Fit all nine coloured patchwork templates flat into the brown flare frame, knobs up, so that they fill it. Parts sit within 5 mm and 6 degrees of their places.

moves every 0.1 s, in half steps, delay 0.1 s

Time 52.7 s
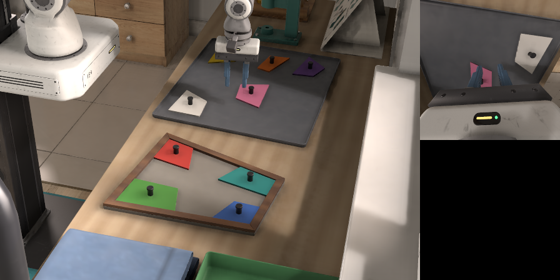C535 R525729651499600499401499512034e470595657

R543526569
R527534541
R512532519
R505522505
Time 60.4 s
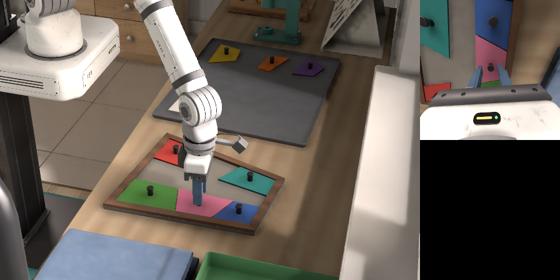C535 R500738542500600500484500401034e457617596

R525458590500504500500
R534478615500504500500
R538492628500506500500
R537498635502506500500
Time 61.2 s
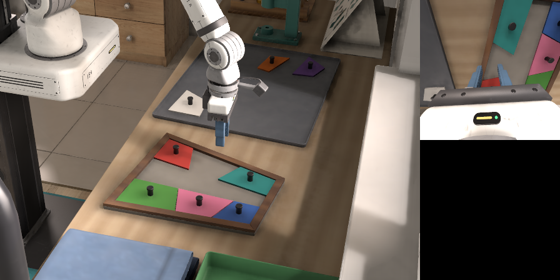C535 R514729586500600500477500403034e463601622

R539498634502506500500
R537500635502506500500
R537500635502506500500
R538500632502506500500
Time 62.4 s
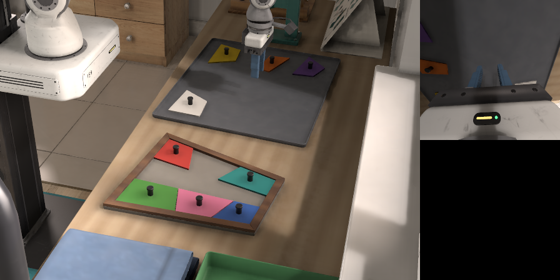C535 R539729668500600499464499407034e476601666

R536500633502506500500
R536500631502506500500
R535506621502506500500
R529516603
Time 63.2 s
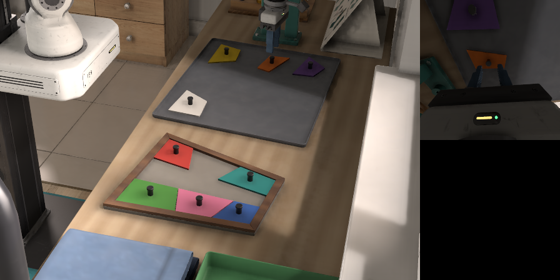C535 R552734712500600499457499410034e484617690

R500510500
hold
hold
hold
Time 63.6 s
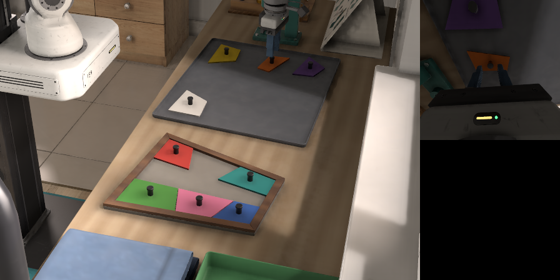C535 R553737712500600500457500410034e485618690

hold
R500504500
R500512500
R500524500
R500532500500500500494
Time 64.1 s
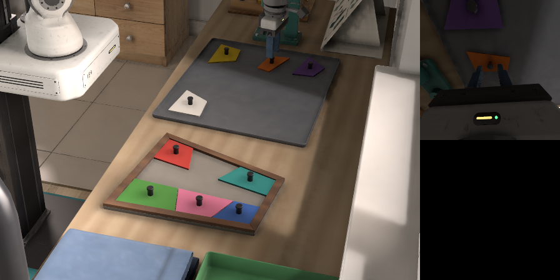C535 R553739712500600500457500410034e485619690

R500528500
R500518500
R500508500
hold
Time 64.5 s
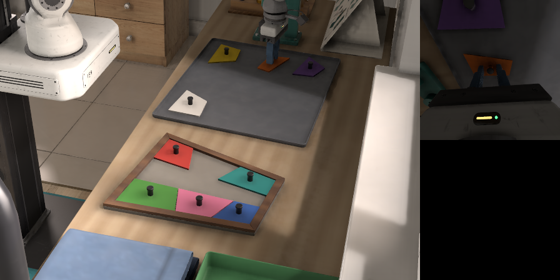C535 R553744712500600500457500410028e487622691

R500500500
R500500500500500500472
hold
hold
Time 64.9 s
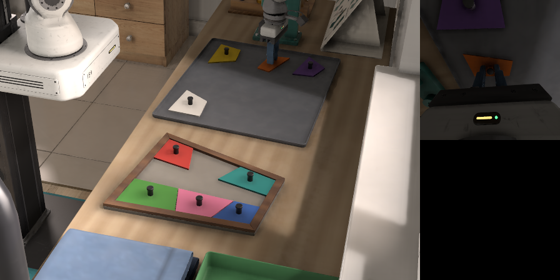C535 R553744712500600500457500410016e487623691

hold
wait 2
R498492500
R498484498
R499464488500496500500
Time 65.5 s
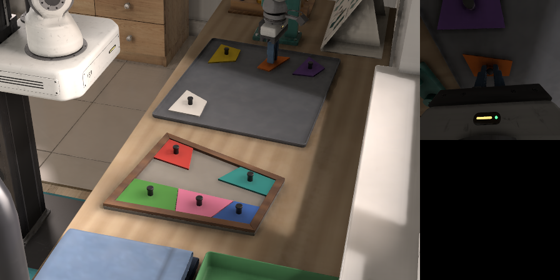C535 R553743712500600500457500410014e487622691

R494448470500492500500
R491438441500482500500
R485444411500472500500
R482462387500466500500
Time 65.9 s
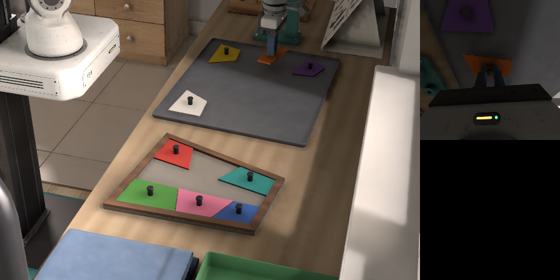C535 R551733704500600500466500406014e483615687

R480480371500462500500
R479492366498458500500
R479496364498458500500
R479500366498458500500
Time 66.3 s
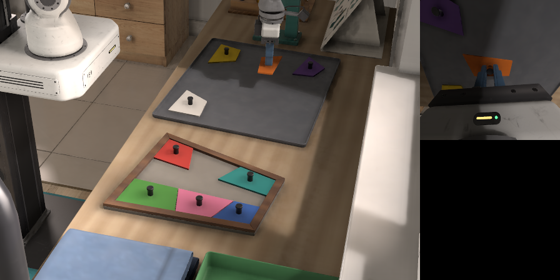C535 R547729678500600501493501400014e480606673

R479500366498458500500
R479500366498458500500
R479500366498458500500
R479500366498458500500
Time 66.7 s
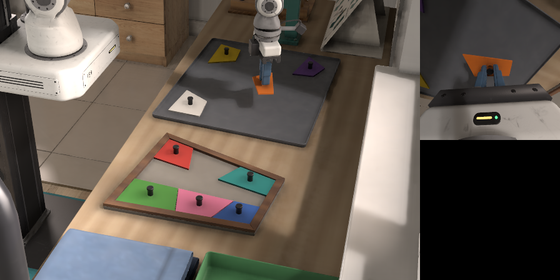C535 R542729650500600501523501403014e478603658

R479498366498458500500
R479498366500458500500
R479500366500458500500
R479500364498458500500
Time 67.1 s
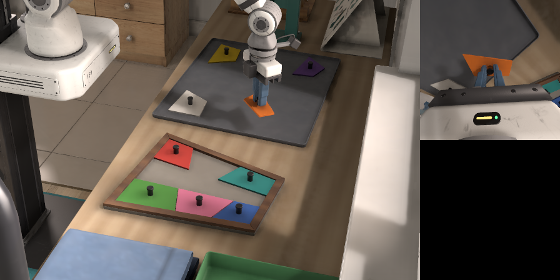C535 R537729622500600501551501414014e475603643

R479500366498458500500
R477500366498458500500
R479500366498458500500
R479500366498458500500
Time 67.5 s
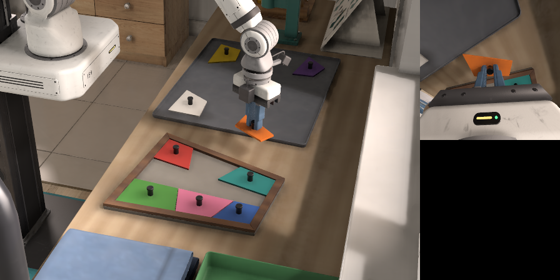C535 R532729595500600501574501433014e472606628

R479500366500460498500
R478502368500460498500
R480506371498460500500
R482520389498464500500
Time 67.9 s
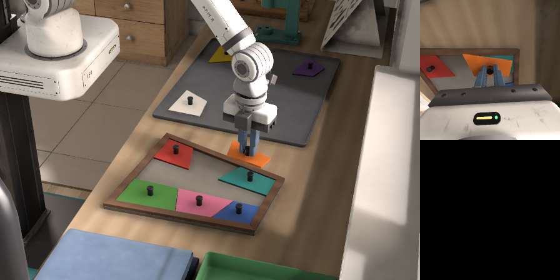C535 R527729567500600501590500457014e469613614

R487532411498472500500
R491540445498484500500
R497540472498492500500
R499530492
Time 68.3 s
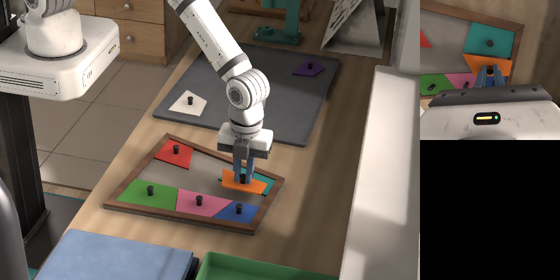C535 R524736551499600500596501473014e468623603

R500514498500498498500
hold
R500500502
hold
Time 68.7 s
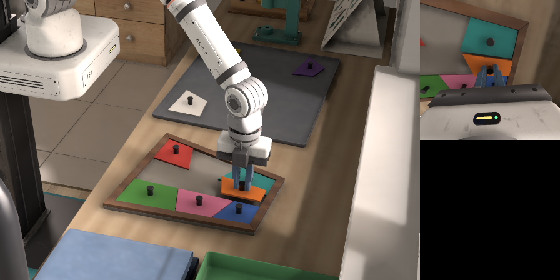C535 R524739550500600500597500474014e469625602

hold
R498502500
R498506498
R500510498
R500510498
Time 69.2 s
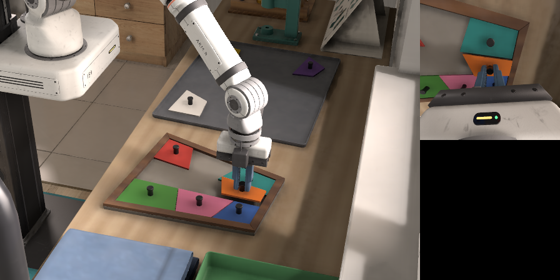C535 R524740551500600500597500474014e469626602

R500510500
R500508500
R502506500
R504504501
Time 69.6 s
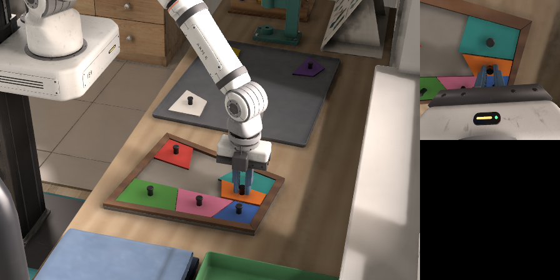C535 R524742550500600500597500474014e469627601

hold
hold
hold
R502500500500498500512
hold
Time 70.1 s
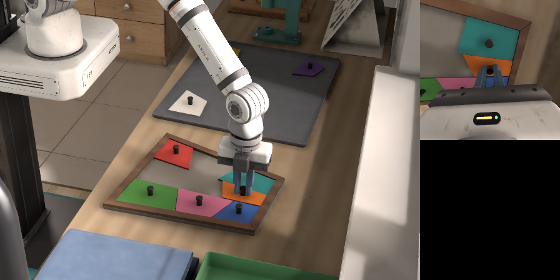C535 R524743550500600500597500474014e470628601

hold
hold
hold
R500500500
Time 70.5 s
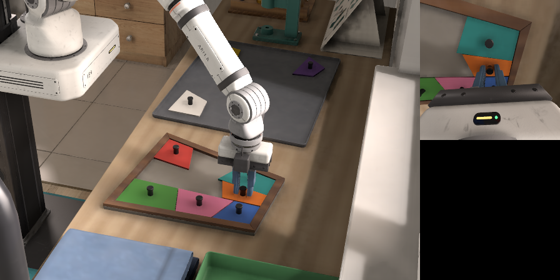C535 R525743550500600500597500475024e470628601

hold
hold
R500496500500500500508
R500490500
R498476502
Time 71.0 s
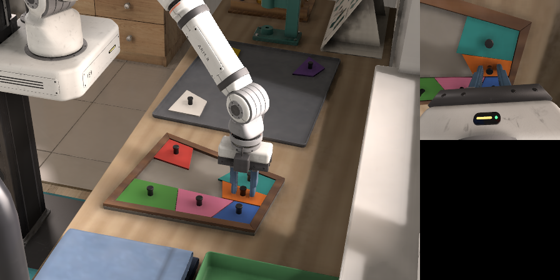C535 R525743550500600500597500475034e470628601

R497458510
R498446531
R497444559
R495456591
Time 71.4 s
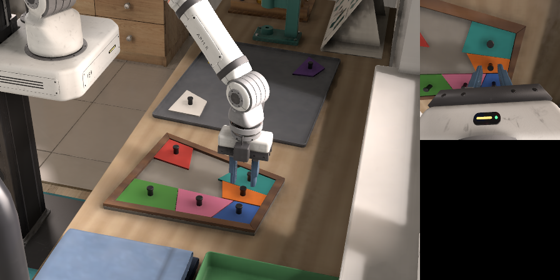C535 R525735553500600500597500475034e468622604

R492474616500498500500
R492490630
R493498636502498500500
R493500636502498500500
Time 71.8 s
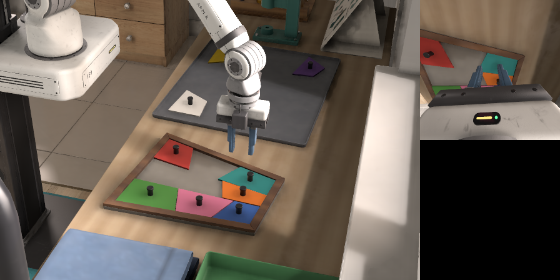C535 R524729575500600499597500476034e467608616

R491500636500496502500
R491500636
R493500638502498500500
R493498638502498500500
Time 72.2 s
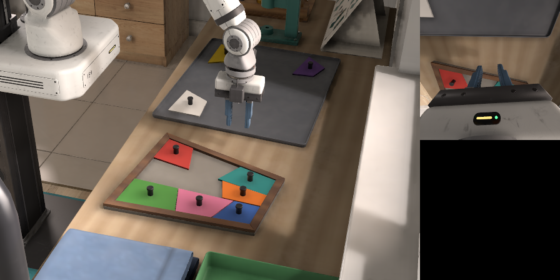C535 R523729603500600499598500478034e468600631

R491498636
R493500636502498500500
R493500636502496500500
R493498638
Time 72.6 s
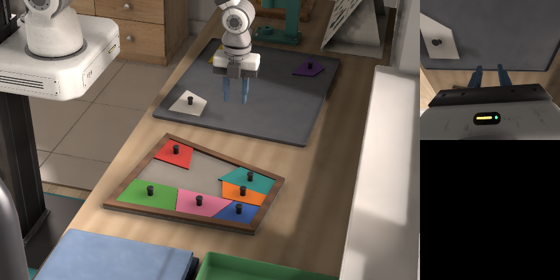C535 R522729631500600500598500479034e468595646

R493500638
R493500638502498500500
R493500636
R493498636502496500500
